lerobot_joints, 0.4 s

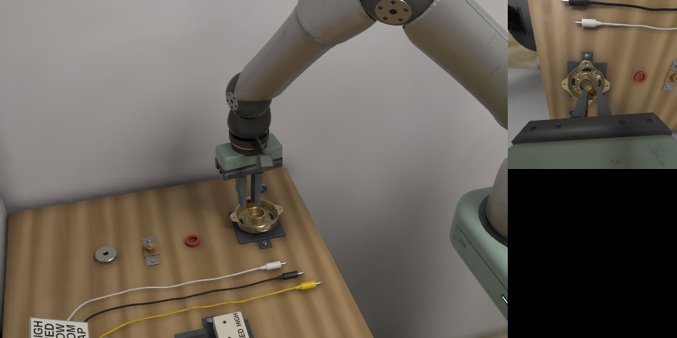R joints 2 43 -38 112 42 39 17, 449 -252 64, 0 0 -100, 99 13 0, 15. Torso joints 540. Camera 680 637 832, -21 -77 -61, -97 26 0
{"j1.pos": 1.9, "j2.pos": 43.2, "j3.pos": -37.8, "j4.pos": 111.6, "j5.pos": 41.5, "j6.pos": 39.3, "j7.pos": 16.7, "grip.pos": 13, "t1.pos": 540.1}

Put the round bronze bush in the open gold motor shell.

{"j1.pos": 3.0, "j2.pos": 43.5, "j3.pos": -36.1, "j4.pos": 114.3, "j5.pos": 43.1, "j6.pos": 36.2, "j7.pos": 14.5, "grip.pos": 11, "t1.pos": 540.1}
